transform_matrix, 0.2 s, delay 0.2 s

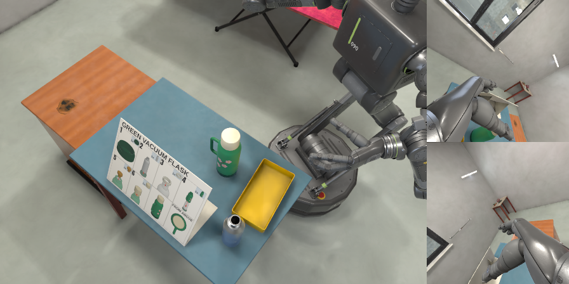R 455 -259 1292, 78 54 -31, 58 -82 3, 96, tips 15 -12 123, 21 106 124, 4 106 125, -13 107 122, -28 104 102. L 461 257 1202, 48 -87 -13, -86 -49 13, 96, tips 15 12 123, 21 -106 124, 4 -106 125, -13 -107 122, -28 -104 102. Base. Camera 926 519 1926, -25 -45 -86, -89 45 2
right matrix: 0.233 0.578 0.782 0.455 0.205 -0.815 0.542 -0.259 0.951 0.034 -0.308 1.292; gripper: 0.096; thumb: 0.015 -0.012 0.123; index: 0.021 0.106 0.124; middle: 0.004 0.106 0.125; ring: -0.013 0.107 0.122; little: -0.028 0.104 0.102
left matrix: 0.174 -0.860 0.479 0.461 -0.047 -0.494 -0.868 0.257 0.984 0.128 -0.126 1.202; gripper: 0.096; thumb: 0.015 0.012 0.123; index: 0.021 -0.106 0.124; middle: 0.004 -0.106 0.125; ring: -0.013 -0.107 0.122; little: -0.028 -0.104 0.102
base: 0.000 0.000 0.000

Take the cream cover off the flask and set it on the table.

right matrix: 0.233 0.578 0.782 0.455 0.204 -0.815 0.542 -0.262 0.951 0.033 -0.308 1.292
left matrix: 0.174 -0.860 0.479 0.461 -0.048 -0.493 -0.868 0.255 0.984 0.128 -0.128 1.203
base: 0.045 -0.114 0.156
